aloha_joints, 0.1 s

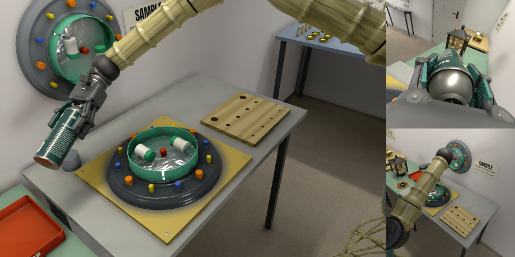R joints 116 20 17 66 56 -62 63, 989 -139 212, 22 92 -33, 97 -25 -6, 64. Torso joints 630. Base. Camera 577 494 691, 9 -80 -59, -100 -9 -3
[2.022, 0.344, 0.292, 1.151, 0.976, -1.078, 1.096, 0.57, 0.630, 0.000, 0.000, 0.000]

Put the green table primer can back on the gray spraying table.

[2.032, 0.386, 0.291, 1.175, 0.993, -1.087, 1.066, 0.49, 0.630, 0.000, 0.000, 0.000]
